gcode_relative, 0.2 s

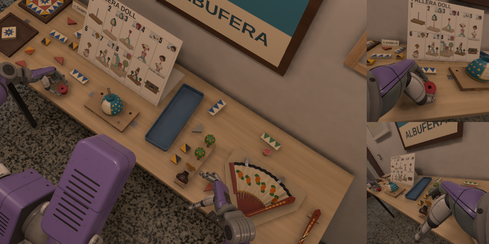R 441 -171 156, -18 68 -71, 97 26 0, 96, tips 15 -12 123, 21 106 124, 4 106 125, -13 107 122. L 503 505 27, 10 -63 -77, -99 -16 0, 18, tips 15 -22 124, 16 -66 125, 7 -43 66, -10 -41 57. Base. Camera 65 -292 1383, 40 22 -89, 58 -81 6

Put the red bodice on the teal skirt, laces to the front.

T2 G91 G1 X0.0 Y0.0 Z1.0 A0.0 B0.0 C0.0 S3.0
T2 M100 (middle) 0.0 -0.5 -1.5
